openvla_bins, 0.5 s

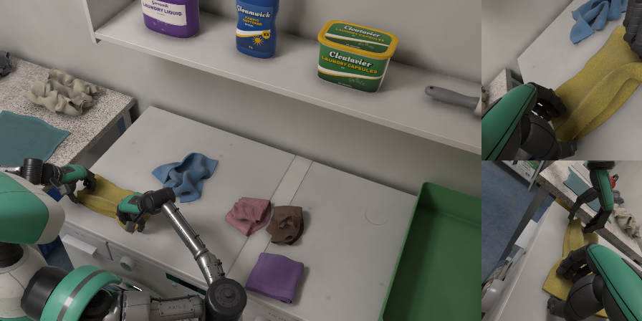R -323 190 1472, -8 65 76, -84 -45 31, 37, tips 15 20 124, 21 73 126, 4 73 125, -13 73 122, -28 76 110. L -490 103 1540, 3 67 74, -59 61 -53, 44, tips 15 -17 125, 21 -76 125, 4 -76 125, -13 -77 121, -27 -79 110. Base. Camera 2066, 0 -69 -72

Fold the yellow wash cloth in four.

125 127 130 128 128 128 70 128 132 128 128 122 128 128 124 128 128 123 128 128 124 128 128 128 128 128 128 128 85 128 123 128 128 131 128 128 133 128 128 132 128 128 130 128 128 128 128
